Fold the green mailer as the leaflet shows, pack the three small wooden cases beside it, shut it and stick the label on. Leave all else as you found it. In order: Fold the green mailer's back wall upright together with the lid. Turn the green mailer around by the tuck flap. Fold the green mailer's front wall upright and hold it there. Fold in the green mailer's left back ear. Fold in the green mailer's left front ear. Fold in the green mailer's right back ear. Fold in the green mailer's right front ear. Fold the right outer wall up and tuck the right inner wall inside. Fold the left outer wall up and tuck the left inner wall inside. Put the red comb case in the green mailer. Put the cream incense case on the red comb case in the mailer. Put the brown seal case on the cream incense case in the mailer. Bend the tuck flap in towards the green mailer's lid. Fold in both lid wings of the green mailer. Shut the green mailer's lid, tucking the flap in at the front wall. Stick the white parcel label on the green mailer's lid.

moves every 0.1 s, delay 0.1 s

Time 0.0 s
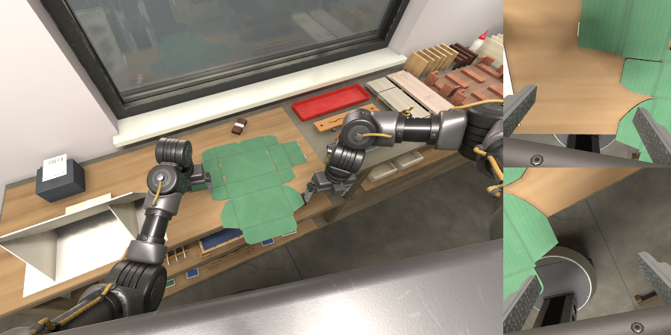C555 R557674339500600500598500518110e610581324 L448674343500600500598500518110e437636267 E489556

hold
B501500495
B505500481
R501500500 B510500463
L502500501 B515499447
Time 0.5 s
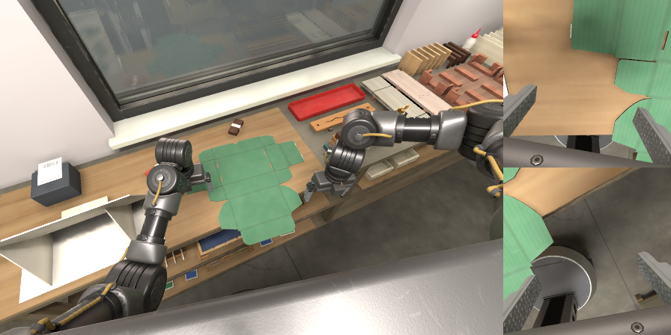C555 R557674339500600500598500518110e611581325 L449674343500600500598500518110e438636268 E489556

R503501501 B518499437
B518499434
L501500500 B517499438
B514499448
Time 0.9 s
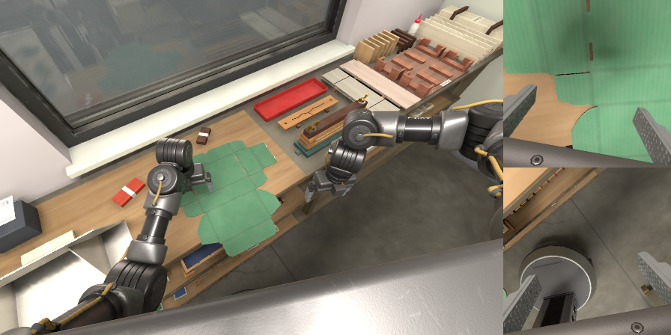C555 R557674338500600500598500518110e610581323 L448674342500600500598500518110e437636267 E489556

L499499499 B510500463
R498499499 B505500480
L498500499
R498499500 L497500498
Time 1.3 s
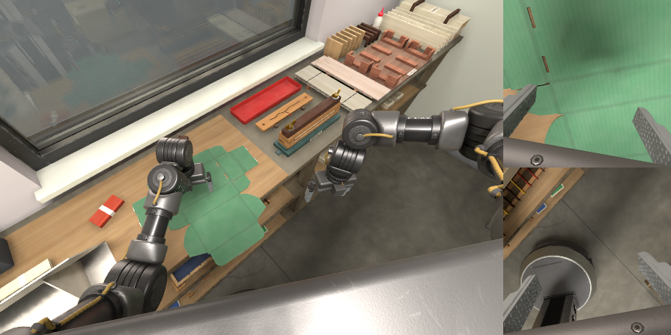C555 R557674338500600500598500518110e610581324 L448674343500600500598500518110e437636267 E489556

hold
R499500500
hold
hold
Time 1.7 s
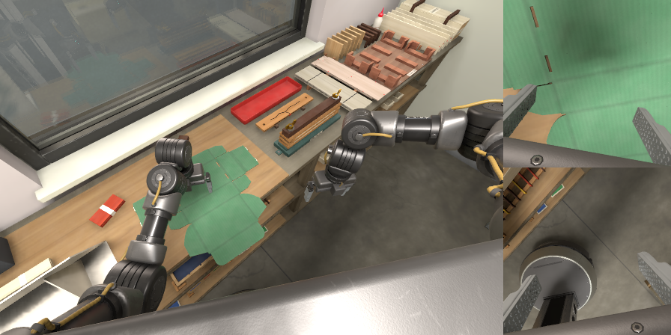C555 R557674339500600500598500518110e610581324 L448674343500600500598500518110e437636267 E489556

hold
hold
R500501500 L500501500
R500506500e500507500 L500506500e500507500
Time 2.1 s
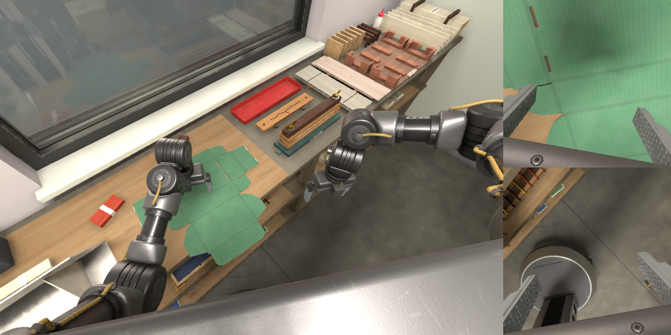C555 R556674339500600500598500518110e610581324 L448674343500600500598500518110e437636267 E489556

R500515500e500515500 L500515500e500515500
R500523500e500522500 L500523500e500522499
R500525500e500524500 L500525500e500523499
R500524500e500524500 L500524500e500523500
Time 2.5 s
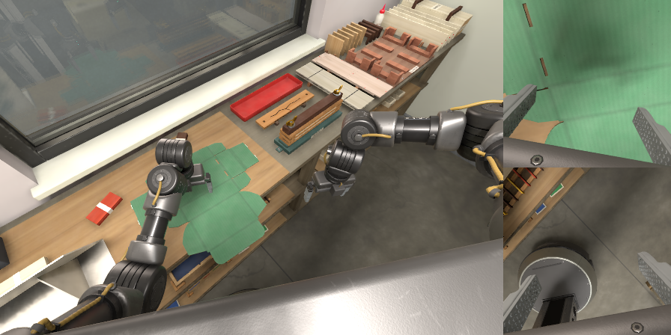C555 R557675339500600500598500518110e610581324 L448675342500600500598500518110e437636267 E489556

R500517500e501519500 L500517500e500521501
R500508500 L499508500
hold
hold
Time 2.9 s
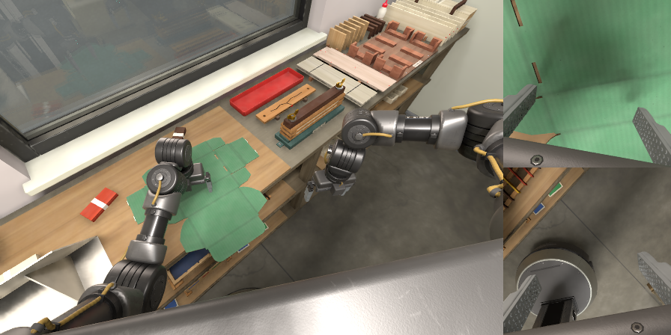C555 R557674339500600500598500518110e610581324 L448674343500600500598500518110e437636267 E489556

L500501499
hold
hold
L514496524512504503500
L527491548525507507500
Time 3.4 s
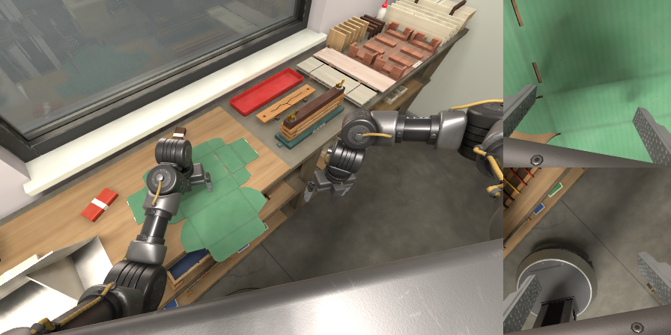C555 R557674339500600500598500518110e610581324 L448674343500600501598500518110e437636268 E489556

L536488563532509510500
L537488564533509510500
L537488564532510511500
L536488563532510512500
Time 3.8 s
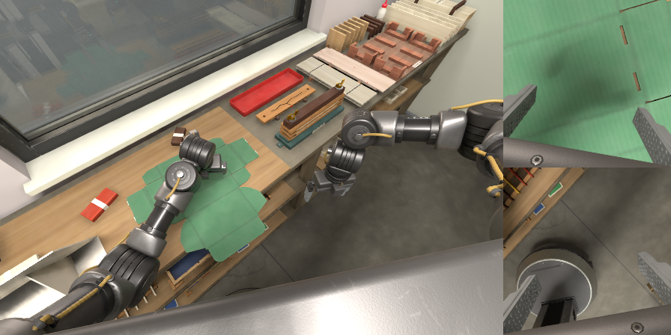C555 R556674339500600500598500518110e610581324 L462670367490590542599508507110e429630279 E489556

L535487564533511514500
L530484562533514517500
L521479557530518521500
L511477547525519523500
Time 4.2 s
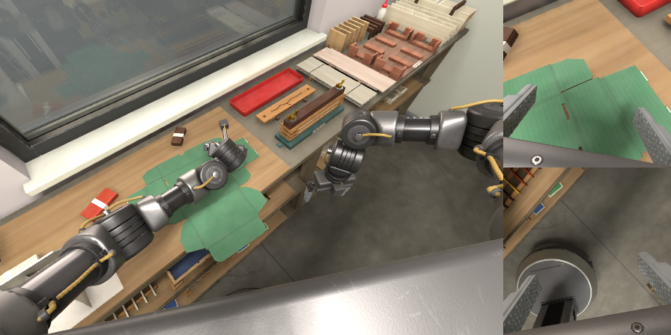C555 R556674339500600500598500518110e610581324 L475665391484561578596528498110e432616296 E489556

L504483529516513516500
L500492512507506507500
L500498502
hold
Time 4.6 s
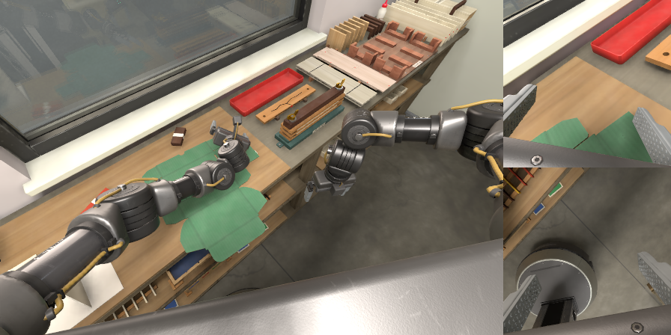C555 R557674339500600500598500518110e610581324 L477660401487542590588546491110e435611299 E489556

hold
hold
L490490504503510512500
L480480506507519524500
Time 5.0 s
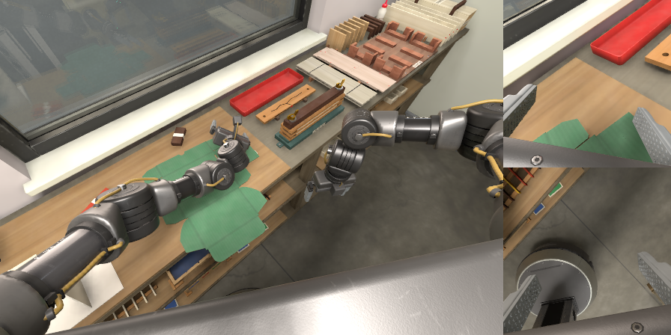C555 R556674339500600500598500518110e610581324 L477660401487542590588546491110e435611299 E489556

L466475501507525531500
L459476491504526532500
L452476482501526531500
L450475476501526531500
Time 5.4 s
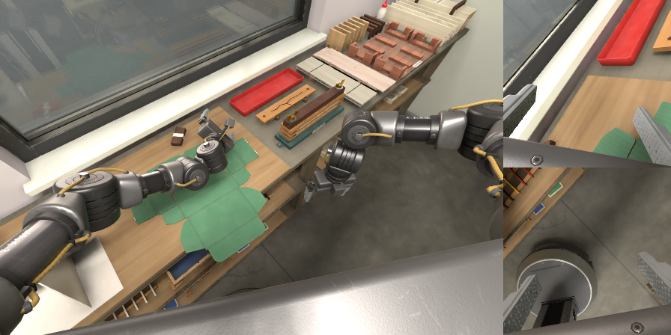C555 R557674339500600500598500518110e610581324 L464650400503533594554579471110e405600302 E489556

R500500499 L448474470500526531500e421447491
L447473465500526532500e426441485
L446470461498525533500e430434479
L449469458496524533500e440433475
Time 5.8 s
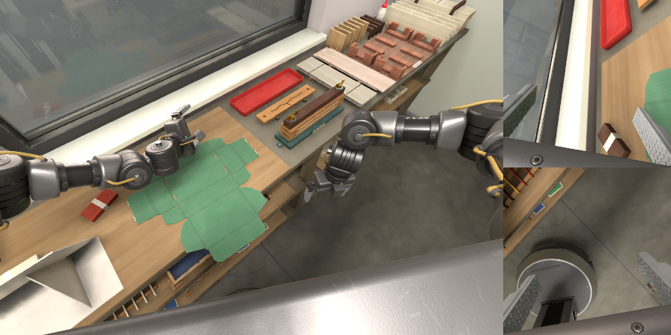C555 R556674339500600500598500518110e610581324 L446641390519536591511592461110e382584299 E489556

L451465456494523533500
L455464455492523533500
L458463453489522533500e466434466
L461462452487521533500e476436468
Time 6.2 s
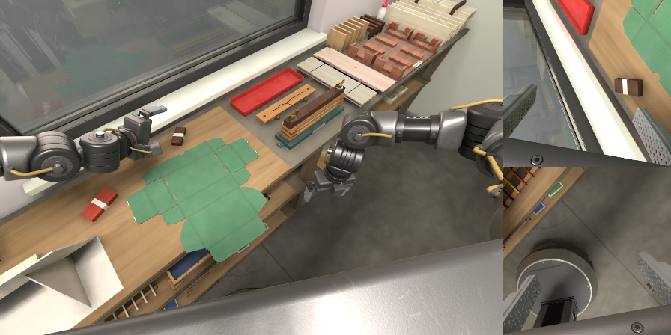C555 R557674339500600500598500518110e610581324 L427628373527553581458582461110e360558288 E489556

L465461450483519533500e491430478
L468458449479517533500e506425489
L471458448476515533500e516433497
L472458448473515533500
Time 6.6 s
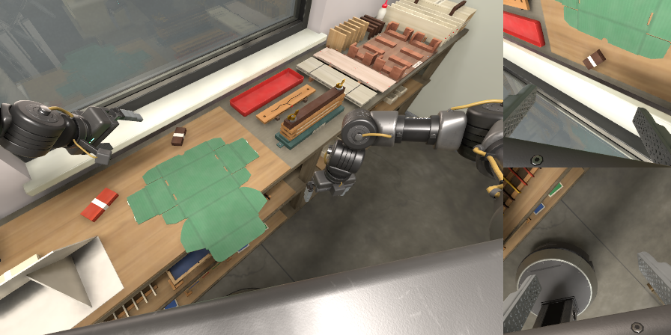C555 R557674339500600500598500518110e610581324 L412611351514581558415540465110e357525278 E489556

L473458449471514531500
L473457449470513530500e542435506
L475457449469513529500e548437506
L476458449468513527500e555440505
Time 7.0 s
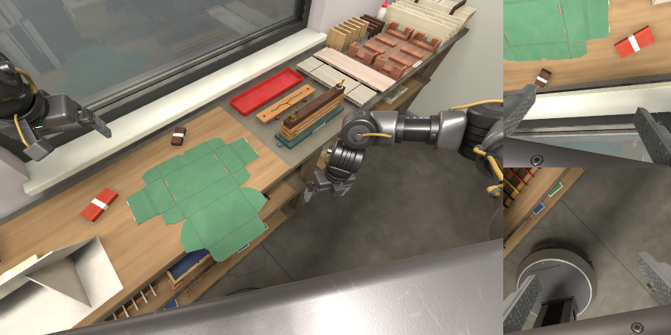C555 R557674339500600500598500518110e610581324 L401595331485596523403490478110e370501279 E489556

L477458449466513525500e561444503
L478460453468512522500e564450501
L486473469478507514500e547468501
L494487486
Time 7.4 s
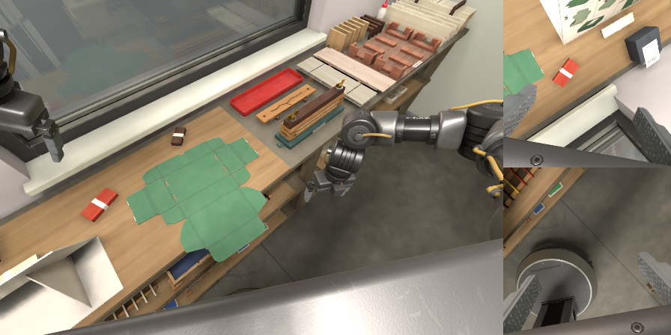C555 R556674339500600500598500518110e610581324 L392580312456589489410456506110e391483279 E489556

L498498497497500502500
hold
hold
R487500486503500513460 L507519513499509487460
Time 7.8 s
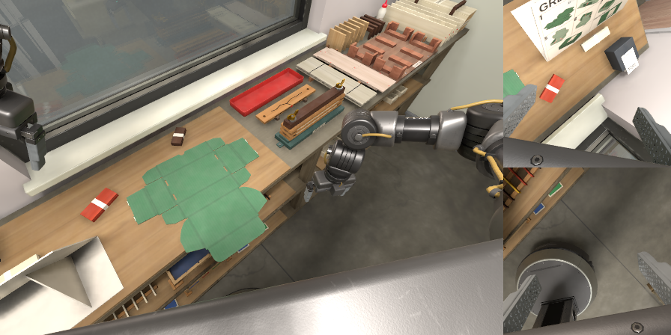C555 R557674339500600500598500518110e610581324 L391578310453587485412454509110e394482280 E489556

R474499471505499526460 L515539525499518475460
R466498461507499534460 L519552531500524468460e441550504
R463495463507499535460 L518551531502525468460e438563503
R464496464507499535460 L517551532505525468460e439573500
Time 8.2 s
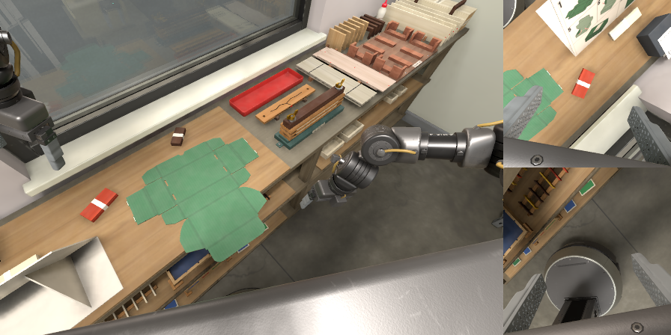C555 R546674328468594506593531520083e626585307 L396593319480598492407484532083e374499282 E489556

R464496464508499536460 L517552534508525468470e447577497
R465496464509500537460 L519552534511525469500e459572495
R465496464509500537460 L519552533513525470500e471563495
R466496464508500536467 L519550532516524471500
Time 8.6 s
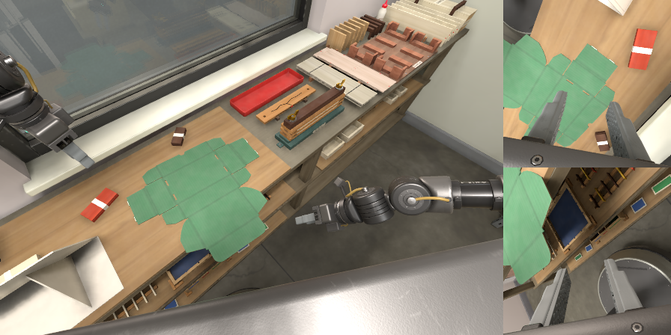C555 R534673315432573513573564525033e634591293 L403611330517599500420514558046e361521281 E489556

R468497466508500533500 L518551533519523472500
R479498477506500522500 L517552534521522472500
L517552534523521472500
L518553533525518473500
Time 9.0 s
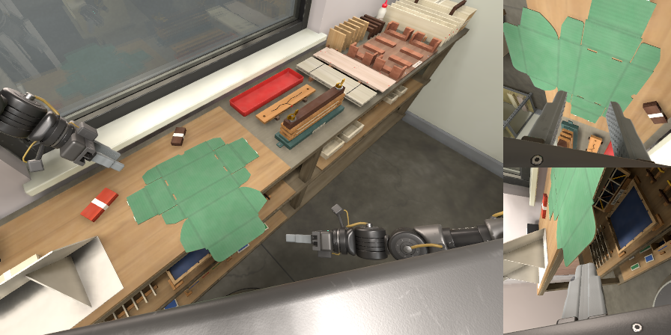C555 R522672303409538518542585532000e632603282 L410631343554584509451523584046e355543282 E489556

L520554532526516475500
L519554525521511480500
L518552518516507486500
L517551511509503492500
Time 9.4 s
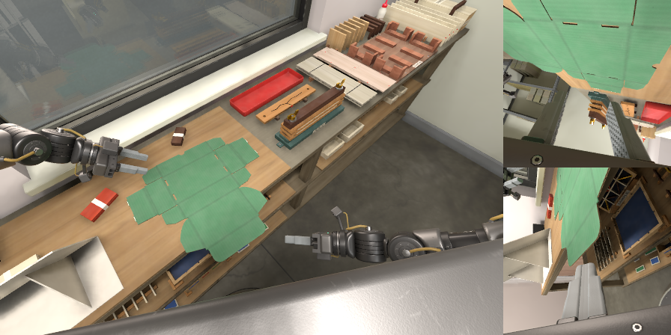C555 R522672303409536519540585533000e632604282 L418652355581557515477507597046e363571288 E489556

L516547506505501497500
L511531502
L505513501
hold
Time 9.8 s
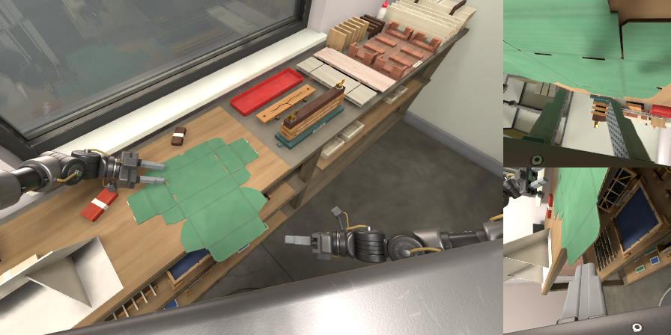C555 R522672303409536519540585533000e631604281 L423670358585550517480500598046e374589291 E489556

hold
R494512500 L500509500
R489525501 L499518500
R485533501e478525502 L499524499
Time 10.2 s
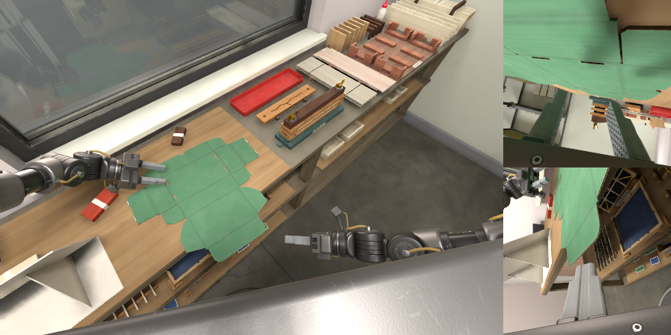C555 R520675303409536519540585533000e629607282 L423672358585550517480500598046e377592292 E489556

R486533502500501500500e477524502 L498523499
R486533501 L500518499
R486531501 L502511499
R491520501
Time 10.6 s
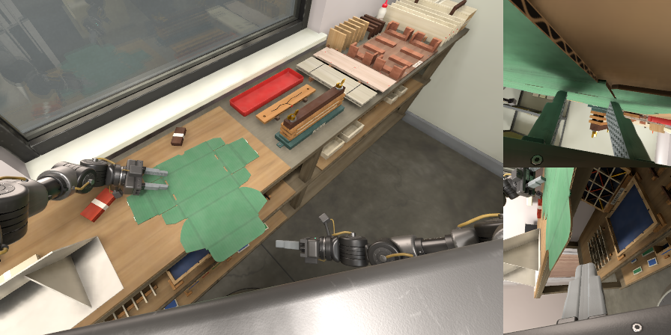C555 R515688304408535519540586533000e619617282 L423679358585550518480500598046e383598292 E489556

L501506500
hold
hold
L501506499499500501500
